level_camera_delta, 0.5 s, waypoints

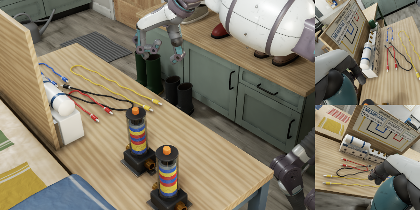R 75 515 1365, 0 100 0, -96 0 -29, 119, tips 21 -14 152, 30 130 154, 6 130 155. L -21 523 931, 0 100 0, 92 0 -40, 38, tips 22 -18 143, 22 -98 144, 9 -55 93. Camera 859, -3 59 81, 100 5 0

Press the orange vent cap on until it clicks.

done
